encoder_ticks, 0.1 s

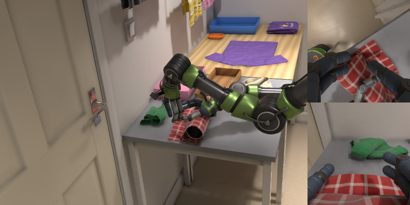R joints -21 15 79 55 -34 38, 733 45 71, 96 13 -26, 16 -98 9, 75, tips 0 -47 145, 12 45 147, -12 45 147. L joints 0 37 82 21 -84 150, 712 178 127, -1 0 -100, 82 -57 0, 27, tips 0 23 145, 12 -22 147, -12 -22 147. Torso joints 559. Base. Camera 129 1275 849, 46 -76 -47, -88 -46 -11
1814,2220,2949,2674,1658,2479,75,0,-47,145,12,45,147,-12,45,147,2045,2465,2979,2292,1088,3755,27,0,23,145,12,-22,147,-12,-22,147,559,0,0,2048

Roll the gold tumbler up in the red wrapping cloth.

1813,2229,2924,2691,1673,2448,75,0,-46,146,12,45,147,-12,45,147,2045,2466,2978,2293,1088,3755,28,0,24,145,12,-22,146,-12,-22,147,558,0,0,2048
